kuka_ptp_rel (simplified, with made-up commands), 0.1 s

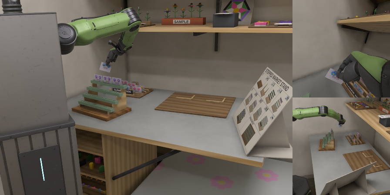R joints -33 105 80 18 133, 545 -514 236, 31 40 -86, 93 -29 20, 0, tips 21 45 123, 22 58 126, 5 34 78, -9 33 67. Torso joints 687. Base. Camera -1128 58 559, 86 -42 -30, -45 -89 -3

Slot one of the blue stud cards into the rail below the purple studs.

PTP_REL {A1 -0.10, A2 -0.03, A3 0.02, A4 -0.07, A5 -0.04}
SET_torso({t1 10.0})
